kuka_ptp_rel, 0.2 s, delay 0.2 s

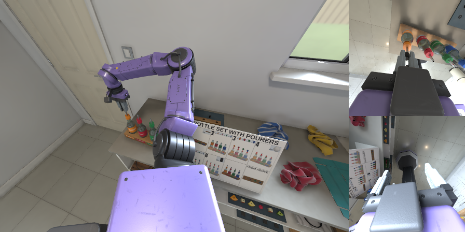R joints 143 19 59 83 104 110 -166, 483 -73 433, 0 0 -100, 0 -100 0, 94. L joints 150 57 -134 101 90 -90 -69, -188 604 249, 0 0 -100, 94 -33 0, 13. Torso joints 825. Base. Head 85 46. Camera 57 81 703, 6 69 -72, 100 -9 0

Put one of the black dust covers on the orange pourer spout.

L: PTP_REL {A1 -0.02, A2 0.21, A3 0.58, A4 0.20, A5 -0.03, A6 0.81, A7 -0.41}
L: GRIP(0.5)
